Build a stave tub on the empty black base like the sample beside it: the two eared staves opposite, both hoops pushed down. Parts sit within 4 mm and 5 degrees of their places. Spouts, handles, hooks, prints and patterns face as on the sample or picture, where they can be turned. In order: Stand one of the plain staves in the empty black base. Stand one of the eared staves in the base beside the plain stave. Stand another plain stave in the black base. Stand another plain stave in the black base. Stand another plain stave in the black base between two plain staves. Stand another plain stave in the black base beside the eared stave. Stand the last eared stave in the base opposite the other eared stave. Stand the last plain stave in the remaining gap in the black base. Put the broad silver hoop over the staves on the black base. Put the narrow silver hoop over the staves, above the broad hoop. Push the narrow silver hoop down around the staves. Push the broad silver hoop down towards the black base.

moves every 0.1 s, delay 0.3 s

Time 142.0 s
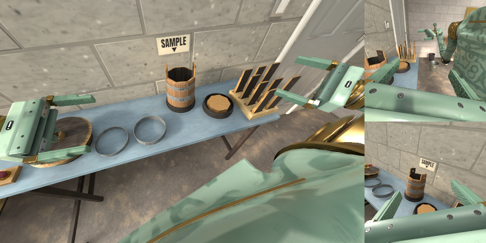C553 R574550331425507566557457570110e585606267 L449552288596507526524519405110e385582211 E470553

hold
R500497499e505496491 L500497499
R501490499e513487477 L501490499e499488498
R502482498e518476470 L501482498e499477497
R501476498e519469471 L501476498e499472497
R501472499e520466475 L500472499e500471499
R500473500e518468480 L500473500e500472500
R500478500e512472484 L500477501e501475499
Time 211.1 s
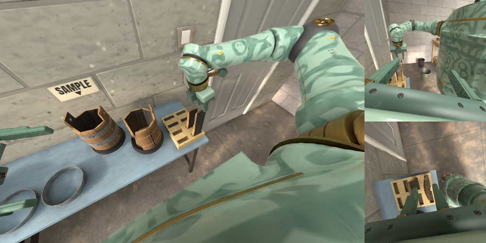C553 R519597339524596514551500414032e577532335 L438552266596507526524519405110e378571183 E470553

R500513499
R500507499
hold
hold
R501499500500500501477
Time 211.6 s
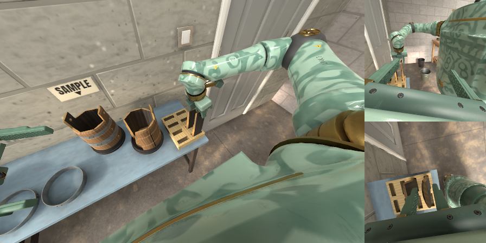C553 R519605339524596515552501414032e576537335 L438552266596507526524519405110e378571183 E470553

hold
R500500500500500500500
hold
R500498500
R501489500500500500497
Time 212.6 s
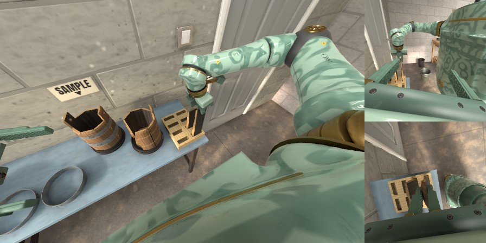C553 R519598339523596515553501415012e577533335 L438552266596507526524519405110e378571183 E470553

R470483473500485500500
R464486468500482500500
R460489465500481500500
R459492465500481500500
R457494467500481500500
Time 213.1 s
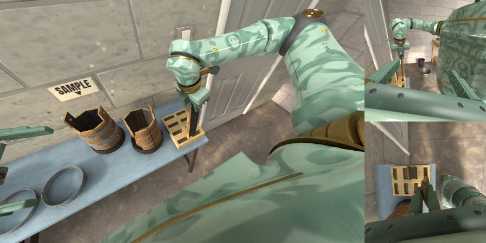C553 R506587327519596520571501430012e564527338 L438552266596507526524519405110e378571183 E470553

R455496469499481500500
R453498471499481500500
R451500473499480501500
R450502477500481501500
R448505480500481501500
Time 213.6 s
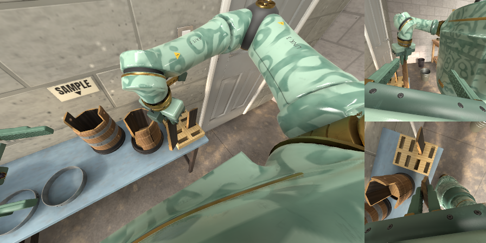C553 R483584310512596526591500459012e535524337 L438552266596507526524519405110e378571183 E470553

R447507486500481501500
R446509492499481501500
R449510504499481501500
R452511516500481501500
R459511529500482501500
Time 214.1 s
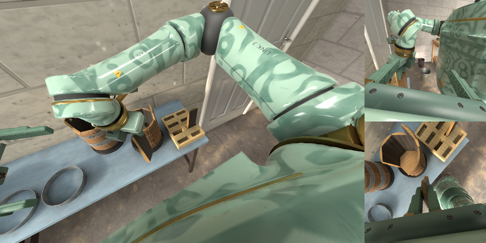C553 R455587301502596527600500493012e511524328 L438552266596507526524519405110e379571184 E470553

R465511538500482501500
R473510541500482501500
R481508540500484501500
R488506532501488501500
R493504523501492501500
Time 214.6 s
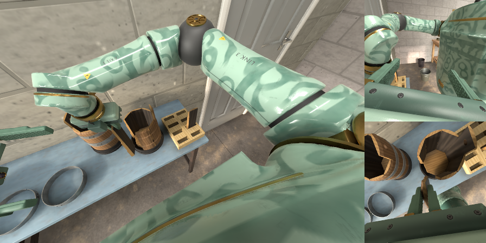C553 R434593315493596526596499527012e505528325 L438552266596507526524519405110e379571183 E470553

R497501513
hold
hold
hold
R501500501
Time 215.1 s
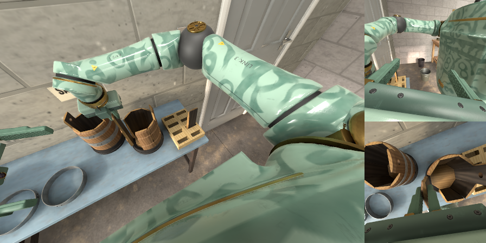C553 R431595325489596525592500539012e506530326 L438552266596507526524519405110e379571183 E470553

R502501503
R504501503
R504501503
R503502503
R503503503
R502504502
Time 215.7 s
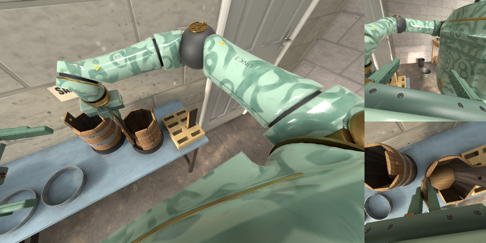C553 R432596327489596526592500539012e507531327 L438552266596507526524519405110e378571183 E470553

R501504501
R500504500
R500504499
R501504499
R501504500
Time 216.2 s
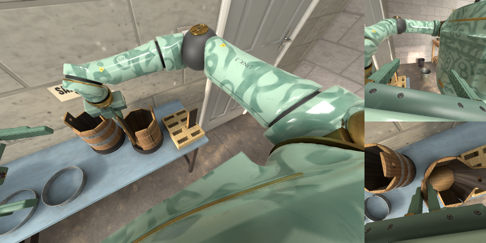C553 R432598328489596525592500539012e508532327 L438552266596507526524519405110e378571183 E470553

R500504500
R500505500
R500505499
R501504499
R501504500
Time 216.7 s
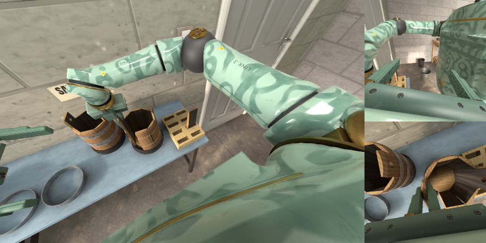C553 R432601328489596526592500539012e508534327 L438552266596507526524519405110e378571183 E470553

R500504500
R500504500
R500505499
R501504499
R500499500
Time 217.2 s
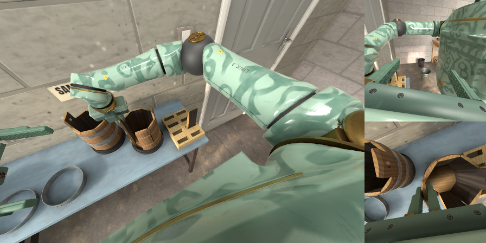C553 R432603328489596526592500539012e507536327 L438552266596507526524519405110e378571183 E470553

hold
R500499500
hold
hold
hold
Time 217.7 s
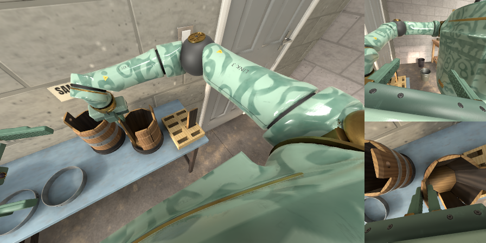C553 R432603327489596526592500539012e507535327 L438552266596507526524519405110e379571183 E470553

R501500500500500500520
hold
hold
hold
R500495500
R500486499
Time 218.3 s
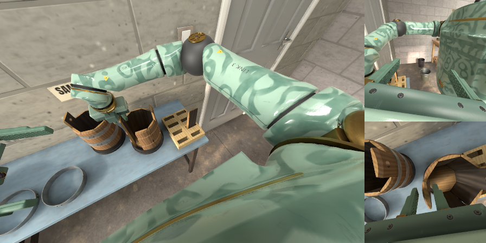C553 R432603327489596526592500539032e508536327 L438552266596507526524519405110e378571183 E470553

R503478500500502501500
R509476503502507501500
R517479506503512500500
R527483509503516500500
R534487512503518501500
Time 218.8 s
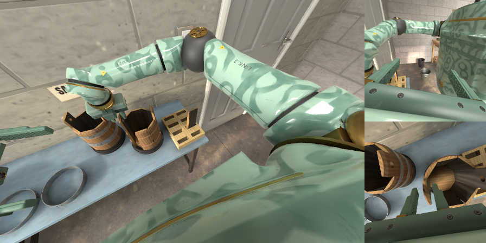C553 R433597328489596526593501537032e509531328 L438552266596507526524519405110e379571183 E470553

R538491513504519500500
R539494513504520500500
R539497512504519500500
R539499512504519499500
R540502513504519498500
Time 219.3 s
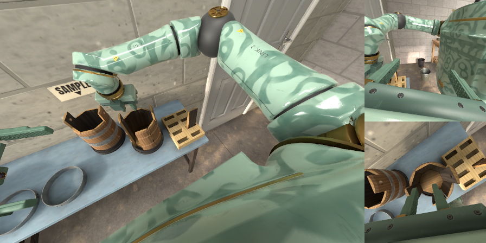C553 R449590333497594534600500507032e520524333 L437552266596507526524519405110e378571183 E470553

R539504513504519498500
R539506512504519498500
R538508511503519498500
R538510511503519498500
R538511511504519498500
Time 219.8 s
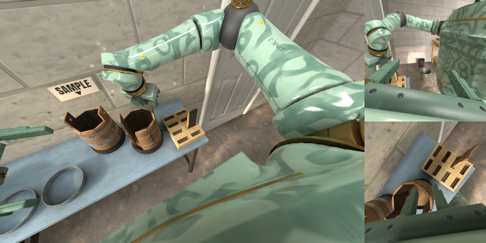C553 R470590340511591540596500472032e532523337 L438552266596507526524519405110e378571183 E470553

R538512511504519498500
R538512510503519497500
R537512509503519497500
R537512508503519497500
R537513508502518497500
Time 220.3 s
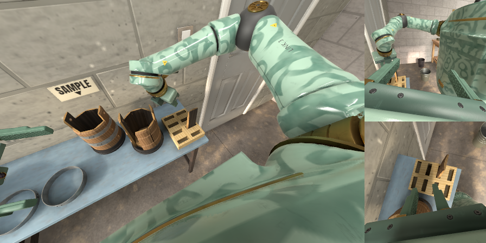C553 R490596347528588538580501440032e543526339 L438552266596507526524519405110e378571183 E470553

R534512507502517497500
R527509505502514497500
R518506503501509498500
R509503501500504499500
hold
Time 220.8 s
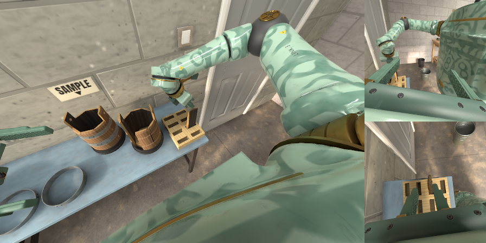C553 R509603351544585530556500417032e552530339 L437552266596507526524519405110e378571183 E470553

hold
hold
hold
R500507500
R500515500501500500500
R500520500
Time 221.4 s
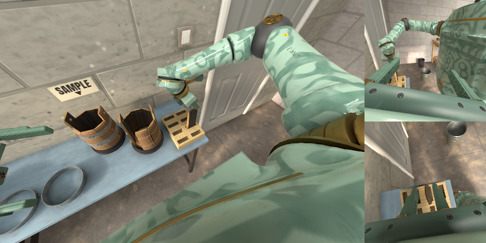C553 R513604352547584528551500414032e554530339 L438552266596507526524519405110e378571183 E470553

R500522500
R501519500500499500500
R501513500
R500507500
hold
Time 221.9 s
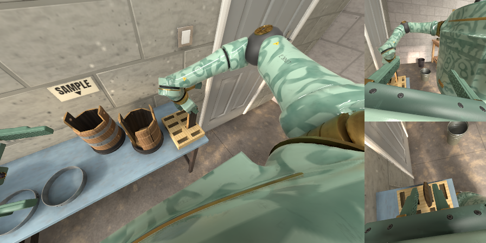C553 R513614352547584528551500414032e552537340 L438552266596507526524519405110e378571183 E470553

hold
R500499499500500500477
hold
hold
hold
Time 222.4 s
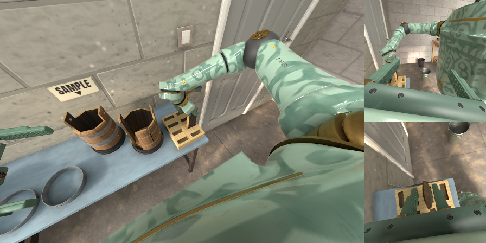C553 R513616352547584529552500414020e552538340 L438552266596507526524519405110e378571183 E470553

R500498500
R500489500500500500497
R500479499500500500505
R500474499500497500500
R499474497500494500500
R494477491500489500500
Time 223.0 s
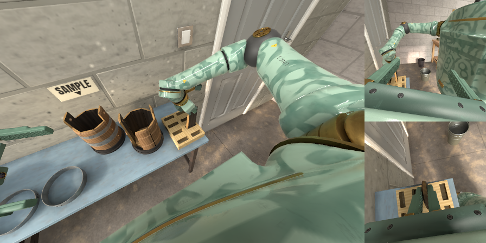C553 R513612352547584529552500415012e552535340 L438552266596507526524519405110e378571183 E470553

R489483485500485500500
R486488480500482500500
R484492478500481500500
R484495477500482500500
R484497477500482500500
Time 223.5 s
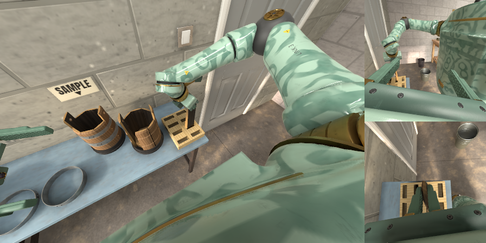C553 R509601346539584538570501428012e552527339 L438552266596507526524519405110e378571183 E470553

R483498477500482500500
R482498477500482500500
R481498478500482500500
R480499478499481500500
R480499478499481500500
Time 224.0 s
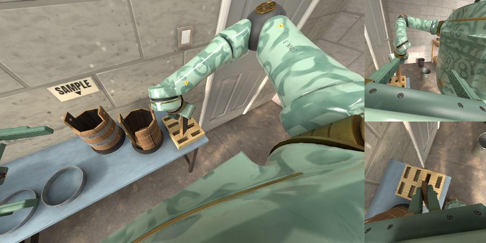C553 R499600334523584550590501456012e544524339 L438552266596507526524519405110e378571183 E470553

R480499478500482500500
R478499479500482500500e475491493
R478500479500482500500e475489492
R477500480500482500500
R477501480500481500500
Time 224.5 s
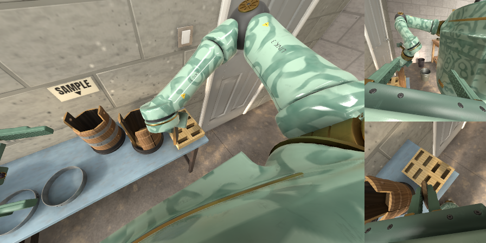C553 R488599322505584554599500490012e532522336 L438552266596507526524519405110e378571183 E470553

R476501481500481500500
R476501481500482500500
R475501481499482500500
R474502482499481500500
R473502484500481500500
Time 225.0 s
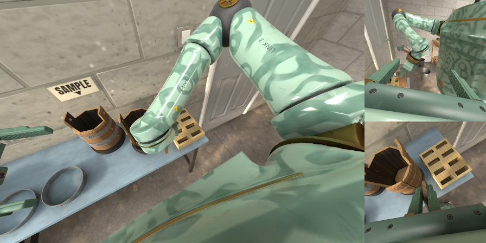C553 R475600311487583554597500524012e521521332 L438552266596507526524519405110e378571183 E470553

R472502486500482500500
R471503490500482500500
R471504494500481501500
R471504500500481501500
R472504505499482500500
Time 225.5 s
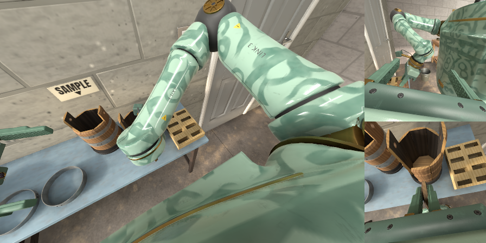C553 R460601303470584546583499555012e515522330 L438552266596507526524519405110e378571184 E470553

R474504510499482500500e509504505
R476504514500481500500
R478505518500481500500
R481504520500482500500
R486503519500485501500
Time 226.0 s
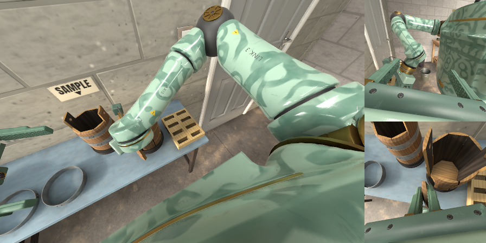C553 R445604306456584532559500581012e517526331 L438552266596507526524519405110e379571183 E470553

R490502515500488501500
R495501508500493500500
hold
R500499501
hold
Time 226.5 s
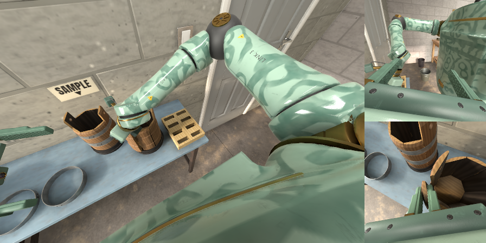C553 R438606314450584520537500593012e522529334 L438552266596507526524519405110e378571183 E470553

hold
R502500501
R502501503
R503501504
R503500505
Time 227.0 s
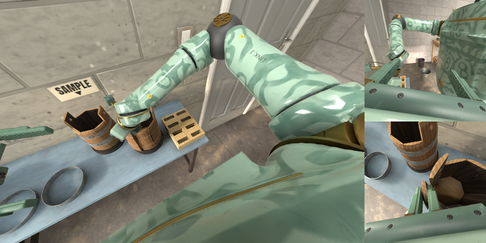C553 R438606315450584521537500593012e523529334 L438552266596507526524519405110e379571183 E470553

R502501504
R502501504
R502502504
R502503503
R501504501
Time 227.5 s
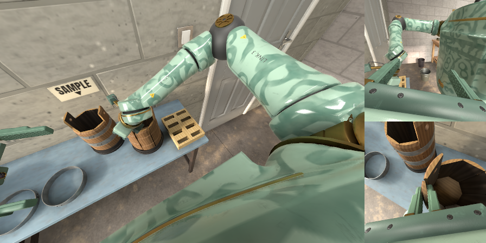C553 R439607317450584520537500593012e525529335 L438552266596507526524519405110e378571183 E470553

R501505500
R501505500e497501499
R501505501e497501499
R500505500e497502499
R500505500e499503500
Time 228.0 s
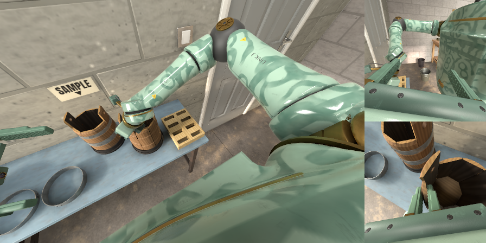C553 R440609318449584520537500593012e525531335 L438552266596507526524519405110e378571183 E470553

R500504500e499503500
R500504501e499503500
R501505500e499503500
R501505500e500503500
R501505500e500503500
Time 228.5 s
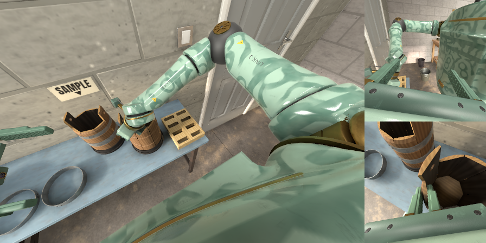C553 R439612318449584520537500593012e524533335 L438552266596507526524519405110e378571183 E470553

R500504500e499503500
R500505500e499503500
R500499500
hold
hold
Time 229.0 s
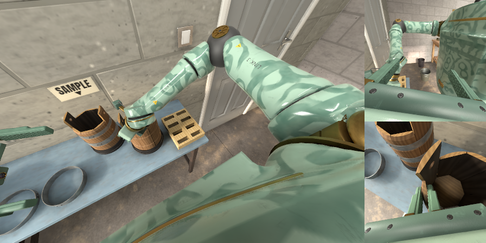C553 R439614318449584520537500593012e524534335 L438552266596507526524519405110e378571184 E470553

hold
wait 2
E504500
E521497
E551493
E586488
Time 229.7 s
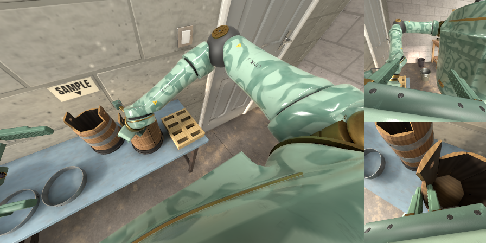C553 R439614318450584520537500593012e524534335 L438552266596507526524519405110e378571183 E470553

E615485
E634482
E640481
E631482
E608486
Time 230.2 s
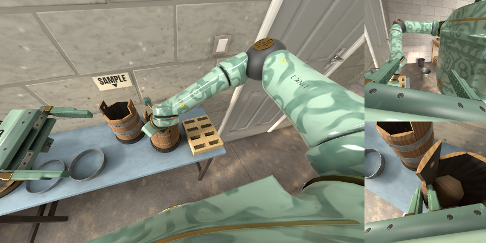C550 R475615333461584537569500573012e561535318 L455553285599507489488519403110e370572230 E492551

E574490
hold
hold
hold
hold
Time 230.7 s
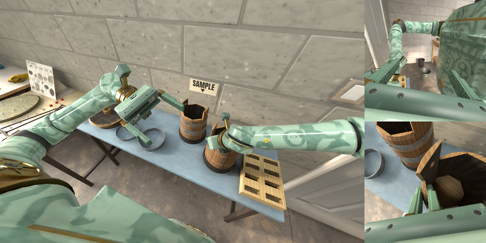C545 R538617327488584553598500521012e599537266 L493555299575507435435519427110e392574302 E526546

hold
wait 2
R501500500500500500520 L496510504501498502460
R501498500 L492521510503497505460
R500489499 L488532516504495507460
R500479498 L485540520505493509460
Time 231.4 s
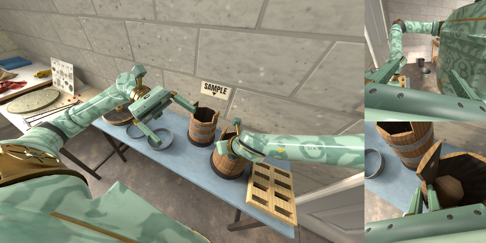C545 R541617325490584553598500518012e601537263 L496555299573508432432519429108e394574304 E528546

R505473494 L483545522506493511473
R511469489 L482547523506493511500
R521468481e519474477 L482548524506492512500
R529469474e526474467 L482549524505492512500
R535471469e529478458 L482548524505492512500
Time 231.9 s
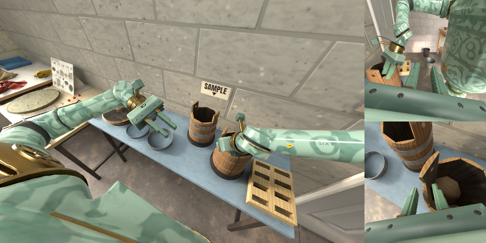C545 R543608324490584554598500518032e605529259 L488575309578525442438514423026e386567299 E528546

R539475469e529481452 L482548524505492512500
R543481470e528487447 L481548524504493513500
R546486472e526495444 L481547524504493513500
R549492474e522499443 L481547524504492512500
R552497477 L481548523504492512500
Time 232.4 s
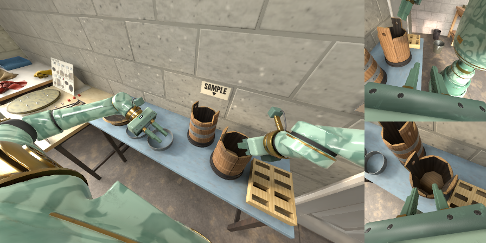C545 R560592310490584554598500518032e619518236 L478602322577546456447509415026e383564298 E528546

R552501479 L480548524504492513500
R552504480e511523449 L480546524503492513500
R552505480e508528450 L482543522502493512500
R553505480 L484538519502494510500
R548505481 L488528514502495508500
